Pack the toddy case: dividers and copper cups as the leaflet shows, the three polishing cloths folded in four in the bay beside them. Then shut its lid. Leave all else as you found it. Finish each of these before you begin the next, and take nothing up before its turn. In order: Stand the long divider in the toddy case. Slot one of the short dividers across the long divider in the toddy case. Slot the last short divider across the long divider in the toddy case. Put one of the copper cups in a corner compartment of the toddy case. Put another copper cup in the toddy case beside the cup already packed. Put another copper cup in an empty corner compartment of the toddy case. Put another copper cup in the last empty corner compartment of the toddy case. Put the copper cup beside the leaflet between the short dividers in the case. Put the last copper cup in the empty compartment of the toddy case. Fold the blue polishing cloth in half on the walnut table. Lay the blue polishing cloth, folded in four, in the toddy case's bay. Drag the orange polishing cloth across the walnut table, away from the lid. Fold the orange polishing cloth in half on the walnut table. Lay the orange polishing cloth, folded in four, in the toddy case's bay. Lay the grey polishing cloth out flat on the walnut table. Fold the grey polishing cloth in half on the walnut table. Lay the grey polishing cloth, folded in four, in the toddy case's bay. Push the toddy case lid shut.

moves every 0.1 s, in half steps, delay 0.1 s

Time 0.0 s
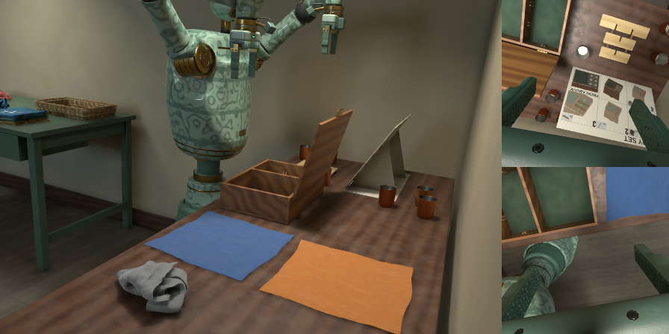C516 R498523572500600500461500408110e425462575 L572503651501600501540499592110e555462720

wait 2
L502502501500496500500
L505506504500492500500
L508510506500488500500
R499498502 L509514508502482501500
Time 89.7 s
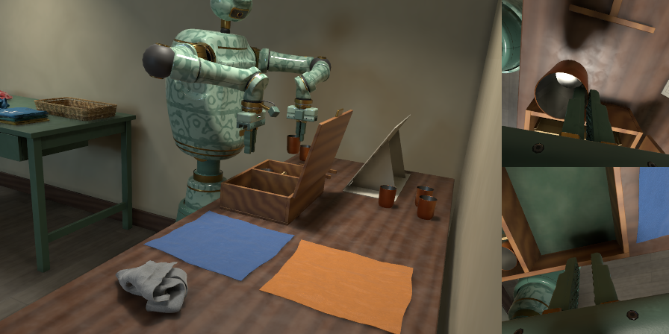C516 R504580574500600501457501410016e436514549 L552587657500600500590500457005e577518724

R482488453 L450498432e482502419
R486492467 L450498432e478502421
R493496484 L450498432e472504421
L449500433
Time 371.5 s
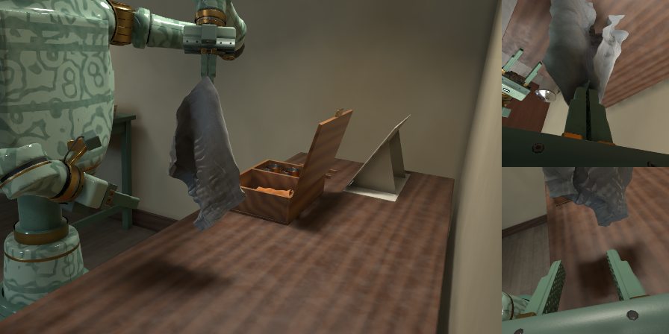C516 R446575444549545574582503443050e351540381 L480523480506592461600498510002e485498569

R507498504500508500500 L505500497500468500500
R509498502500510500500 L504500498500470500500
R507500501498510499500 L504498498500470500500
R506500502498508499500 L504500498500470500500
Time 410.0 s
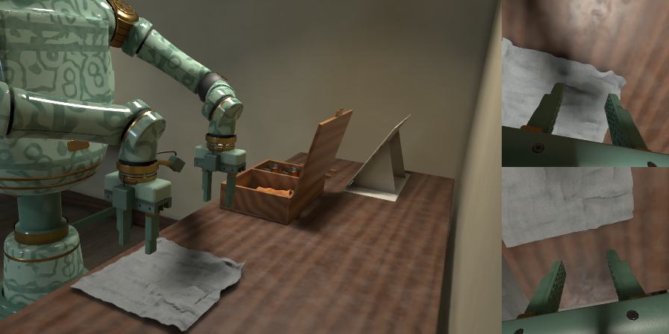C516 R456593425500600500589500455049e399520383 L486593484500600500589500455049e476533555

R479576534 L460578495
R480578533500502500500 L463578495500502500500
R484580528 L470580495
R487580521 L477580496
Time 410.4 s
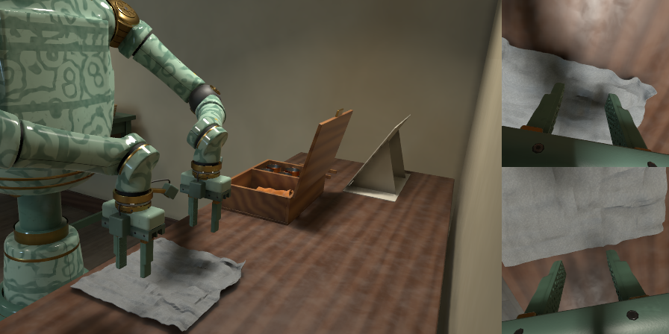C516 R452610432500600500589500454049e399530389 L478610483500600501589500454049e470541553

R492572512 L487574500
R497562503 L494564500
R500546500 L499546502
R500530500 L500530500
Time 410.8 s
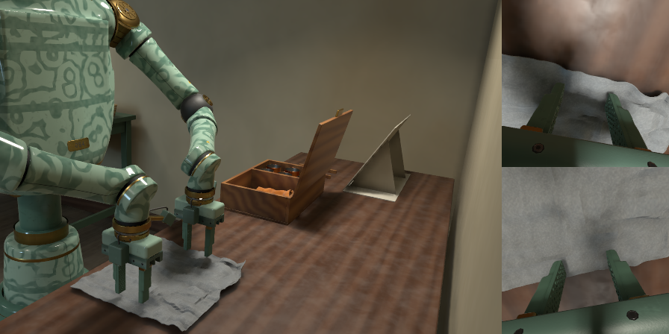C516 R451623434500600500589500454049e398537394 L477623483500600501589500454049e465546550

R500514500 L500514500
hold
hold
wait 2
R500500500 L500500500
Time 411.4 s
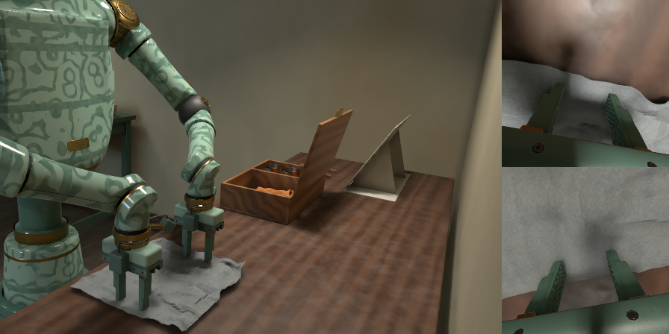C516 R451625434500600500589500454049e398538395 L477625483500600500589500454049e464547550

R500502500 L500502500
R499504502 L500504500
R497504500 L499504502
R500504500 L499504502
R500506500 L500504500500500500497
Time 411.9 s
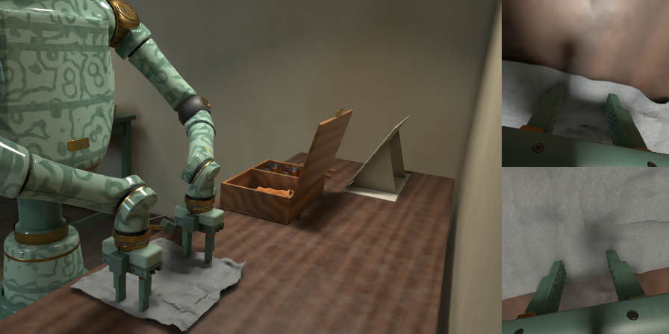C516 R451626434500600500589500454049e398538395 L477626483500600500589500454049e464547550

R499506502 L500504500500500500509
R499506502500500500497 L500506500
hold
hold
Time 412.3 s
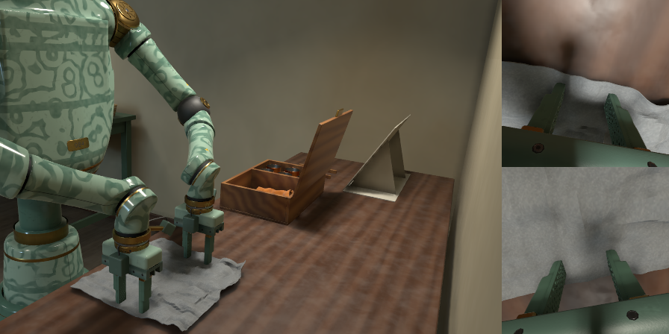C516 R451626433500600500589500455046e398538396 L477626483500600500589500454048e464547549

L500504500
hold
R499504502500500500495 L500504500499500502492
hold
hold
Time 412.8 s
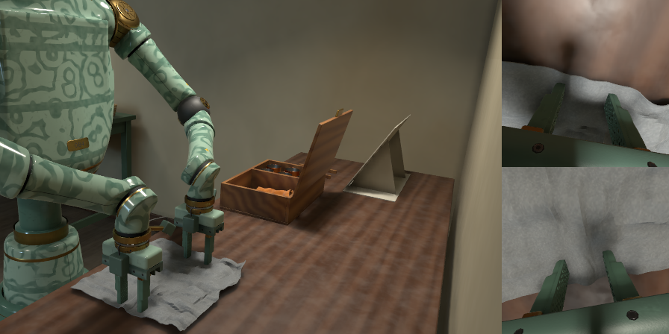C516 R451626434500600499589500455041e398538396 L477626483499600500589501454040e464547549

L499504502
R500504500500500500493 L499504502500498500495
hold
R497506500500500500495 L499504502500500500494
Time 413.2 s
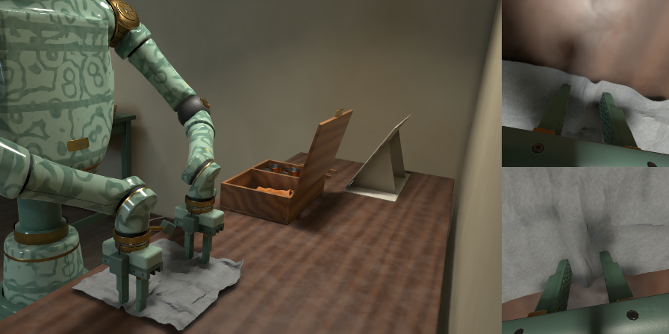C516 R452626434500600499589500455034e398538396 L477626483500600500589500455035e464547550

hold
R497504500500500500493 L500504500500500500494
hold
R500504500500500500494 L500504500500500500493
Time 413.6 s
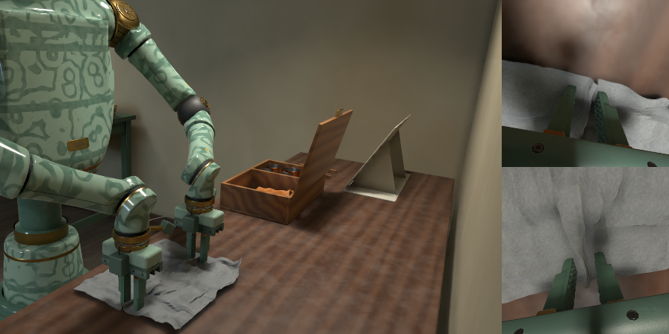C516 R451626434500600499589499455023e398538396 L477626483500600500589500455023e464547549

R500506500
R500506500500500500491 L499504502500500500492
R498504499500500500491 L500504500500500500492
R497504500502500501495 L502504501500500500495
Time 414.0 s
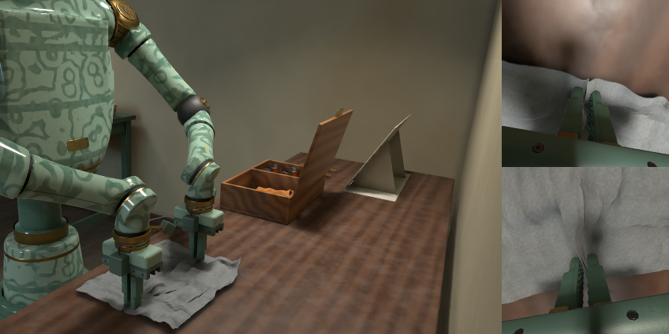C516 R451626434500600499589499455007e398538396 L476626483500600500589500454008e464547549

hold
hold
R500506500
R500506500500500500500
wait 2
R497496500 L499496502
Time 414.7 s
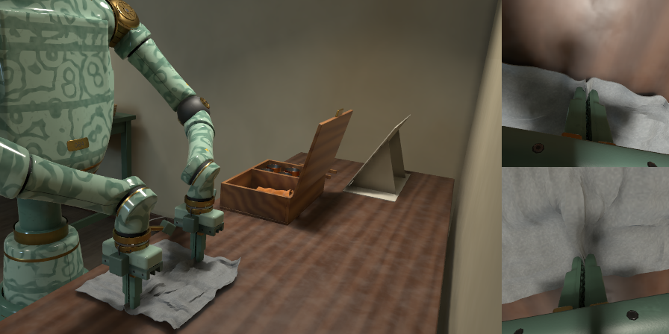C516 R451626434500600500589500455002e398538396 L477626483500600500589500454002e464547549

R497486500 L500484503
R498470499 L500468503
R498456499 L500456503
R498446499 L500448503
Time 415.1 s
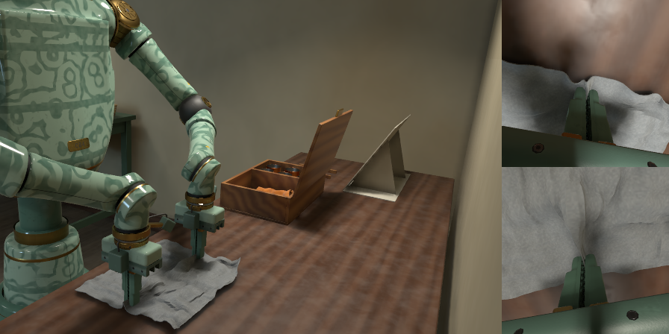C516 R451622433500600500589500455002e398536393 L477622483500600500589500454002e466545552

R496442499 L502442501
R497440497 L502440501
R498442499 L500442503
R503444497 L503444500
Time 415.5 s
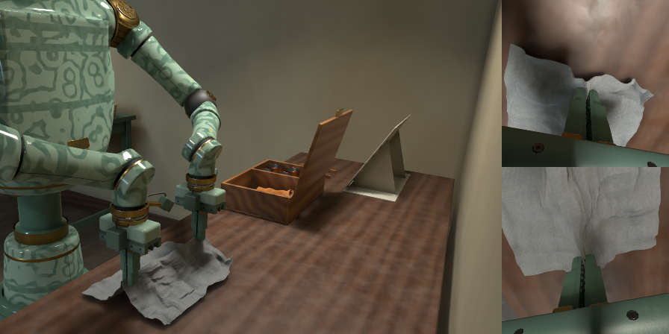C516 R451610433500600500589499455002e398530388 L477610483500600500589500454002e470541554

R507446495 L508446499
R512450492 L515450495
R519454490 L521454491
R527458484 L528458489
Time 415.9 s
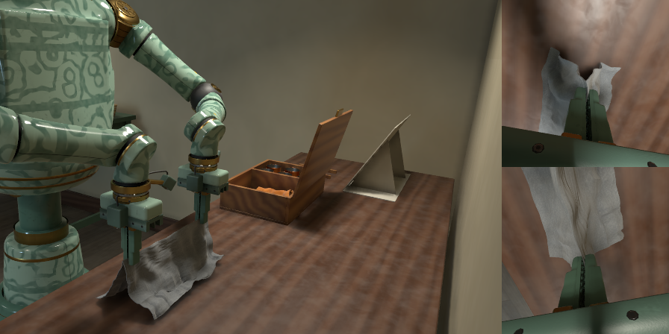C516 R453599431500600500589500455002e399525385 L479599483500600500589500455002e473536554

R534462482 L534460484
R538464480 L540466481
R542466478 L542468478
R544468477 L544468479
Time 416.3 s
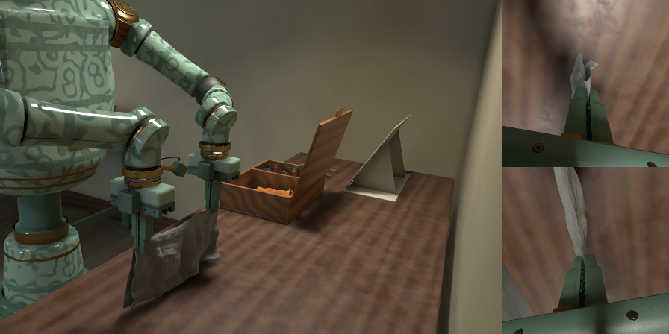C516 R460592427500600500589500455002e403520386 L487592479500600500589500455002e477532550

R545470478 L544468479498500499500
R540472481 L540472481
R533476483 L534476484
R523482488 L523482488
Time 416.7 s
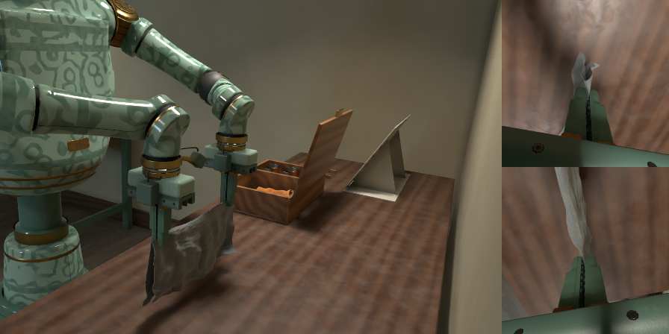C516 R469586423500600500589500455002e407517387 L496586475500600500589500455002e479528545

R515488492 L516488493
R507492495
hold
hold
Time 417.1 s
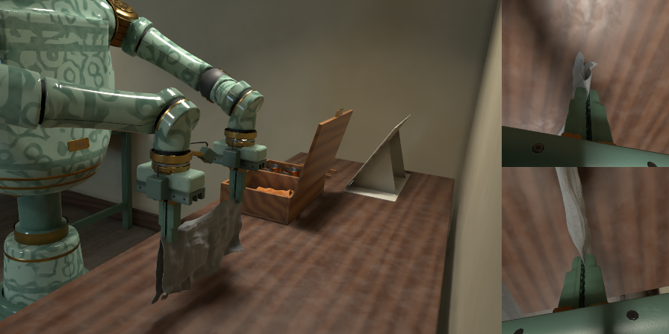C516 R472584421500600500589500455002e408516388 L499584474500600500589500455002e479527543

hold
R499500502
hold
hold
